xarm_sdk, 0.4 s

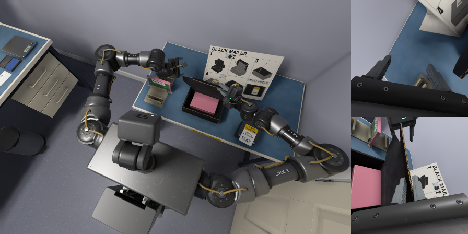R 554 -151 255, 58 73 -37, 53 1 85, 15. L 655 118 176, 74 -16 -66, -67 -33 -66, 83. Base. Camera 51 -117 1023, 31 15 -94, 39 -92 -2
right.set_servo_cartesian([554.2, -151.3, 254.6, 113.7, -22.2, 132.0])
right.set_gripper_position(119)
left.set_servo_cartesian([655.3, 117.6, 176.4, -134.7, -20.8, -83.2])
left.set_gripper_position(641)
base.move(0.0, 0.0, 0.0)

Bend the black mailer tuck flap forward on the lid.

right.set_servo_cartesian([544.0, -151.3, 238.6, 95.1, -5.1, 136.0])
right.set_gripper_position(105)
left.set_servo_cartesian([655.9, 117.3, 175.8, -134.8, -20.9, -83.2])
base.move(0.1, 0.0, 0.0)
